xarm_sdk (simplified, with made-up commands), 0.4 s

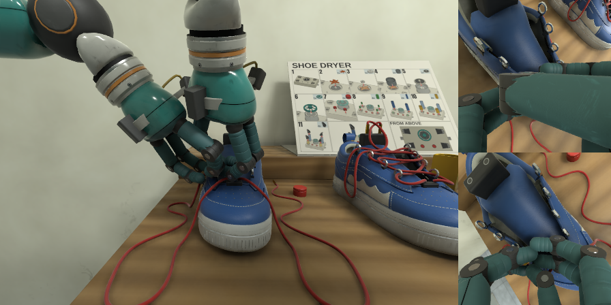R 480 8 82, 45 -3 -89, -58 -77 -27, 0, tips 0 -5 130, 12 3 131, -12 6 131. L 469 26 73, 20 -60 -78, -75 -60 27, 2, tips 0 9 129, 12 -9 130, -12 -10 130. Base. Head 0 10. Camera 187 0 158, 98 0 -17, 0 -100 0
right.set_servo_cartesian([479.6, 7.5, 81.7, -163.4, -21.3, -42.9])
right.set_gripper_position(0)
right.move_thumb(0.0, -5.4, 129.5)
right.move_index(11.5, 3.0, 130.5)
right.move_middle(-11.5, 6.3, 131.0)
left.set_servo_cartesian([468.9, 25.5, 72.6, 161.0, -34.8, -40.2])
left.set_gripper_position(11)
left.move_thumb(0.0, 9.2, 128.8)
left.move_index(11.5, -9.4, 130.5)
left.move_middle(-11.5, -9.7, 130.4)
base.move(0.0, 0.0, 0.0)
head.move(0.0, 10.0)

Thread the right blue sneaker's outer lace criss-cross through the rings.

right.set_servo_cartesian([479.6, 7.3, 81.8, -163.8, -21.6, -42.7])
right.move_thumb(0.0, -2.5, 127.8)
right.move_index(11.5, 2.0, 129.5)
right.move_middle(-11.5, 2.6, 129.4)
left.set_servo_cartesian([466.2, 32.2, 78.9, 161.4, -35.9, -39.9])
left.set_gripper_position(83)
left.move_thumb(0.0, 18.1, 130.0)
left.move_index(11.5, -14.4, 130.7)
left.move_middle(-11.5, -13.8, 130.4)
head.move(0.1, 10.0)
